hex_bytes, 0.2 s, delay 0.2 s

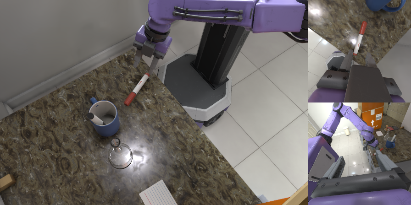R -43 407 740, 48 42 -77, -85 2 -52, 94. L -13 672 457, -24 95 -19, -91 -15 39, 41. Camera 754, 2 90 44, 100 -3 0

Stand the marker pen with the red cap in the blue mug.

8008008008008008000007F880381183C8398538ED
